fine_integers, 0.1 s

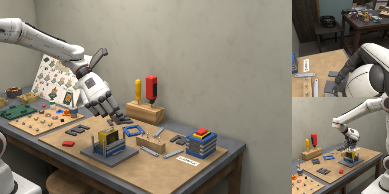R 520 -162 977, 42 -30 -86, -61 -79 -2, 0, tips 19 52 177, 24 79 179, 9 65 89, -14 61 80, -31 60 72. Base. Camera -414 -1049 1496, 73 59 -33, 62 -78 -2
52028,-16189,97719,27250,-9415,7705,0,1930,5245,17680,2448,7944,17857,906,6467,8863,-1399,6075,7964,-3107,5960,7192,0,0,0

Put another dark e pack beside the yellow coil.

51133,-11814,97433,25046,-13382,6854,0,2334,7332,16979,2681,5895,17052,902,6466,8850,-1419,6040,7954,-3022,5890,7268,11,6,2
